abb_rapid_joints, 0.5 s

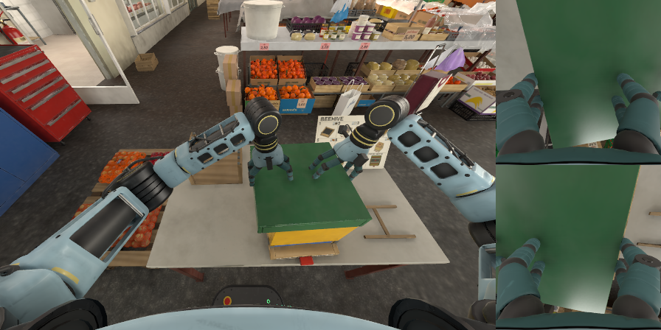R joints 50 59 -41 106 83 -102 125, 457 -273 1093, -2 19 -98, 5 -98 -19, 105, tips 19 -60 131, 19 61 131, -19 61 131, -19 -61 131. L joints 65 4 -62 87 64 -103 166, 445 -73 1093, 0 -18 -98, 6 -98 18, 105, tips 19 61 131, 19 -61 131, -19 -61 131, -19 60 131. Torso joints 825. Base. Head 0 50. Camera 133 -2 1520, 64 0 -77, 0 -100 0
T_ROB_R: MoveAbsJ [49.5,58.9,-40.5,106.0,83.3,-101.7,125.3], vmax, fine, tool0;
T_ROB_R: g_MoveTo 105.3;
T_ROB_R: Set_thumb [18.8,-60.4,131.3];
T_ROB_R: Set_index [18.6,61.1,130.8];
T_ROB_R: Set_middle [-18.6,61.4,130.6];
T_ROB_R: Set_ring [-18.6,-60.6,130.7];
T_ROB_L: MoveAbsJ [64.6,4.0,-61.6,87.5,64.4,-102.7,165.7], vmax, fine, tool0;
T_ROB_L: g_MoveTo 105.1;
T_ROB_L: Set_thumb [18.8,60.5,131.0];
T_ROB_L: Set_index [18.6,-60.8,130.9];
T_ROB_L: Set_middle [-18.6,-60.8,130.8];
T_ROB_L: Set_ring [-18.6,60.3,131.1];
Set_torso [824.8];
Set_base [0.0,0.0,0.0];
Set_head [0.0,50.0];

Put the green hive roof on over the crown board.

T_ROB_R: MoveAbsJ [46.0,63.5,-39.1,102.5,84.2,-98.2,116.6], vmax, fine, tool0;
T_ROB_R: g_MoveTo 90.8;
T_ROB_R: Set_thumb [18.8,-59.6,131.1];
T_ROB_R: Set_index [18.6,30.1,133.8];
T_ROB_R: Set_middle [-18.6,26.4,133.6];
T_ROB_R: Set_ring [-18.6,-60.2,130.8];
T_ROB_L: MoveAbsJ [66.1,-5.3,-65.1,76.3,61.9,-97.1,165.7], vmax, fine, tool0;
T_ROB_L: g_MoveTo 89.5;
T_ROB_L: Set_thumb [18.7,60.6,131.1];
T_ROB_L: Set_index [18.6,-27.2,133.7];
T_ROB_L: Set_middle [-18.6,-26.8,133.8];
Set_base [-0.1,-0.2,0.0];
